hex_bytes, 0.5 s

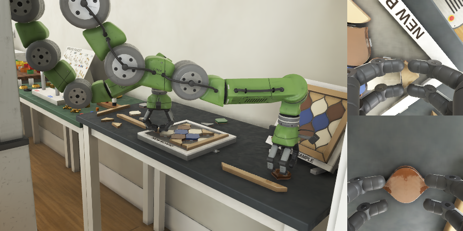R 345 445 928, 0 100 1, -59 0 -81, 47, tips 18 -31 131, 18 31 131, -18 32 131, -18 -31 131. L -46 427 1210, 0 100 0, -100 0 2, 4, tips 19 10 130, 18 -9 131, -18 -9 130, -18 10 131. Base. Camera 463, 1 29 96, 100 -3 0

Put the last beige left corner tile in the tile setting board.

8057F8887800800800A0E80080080080080080080080080080080080080080686D800800800FFF800800800800800800800800800800800800800800800
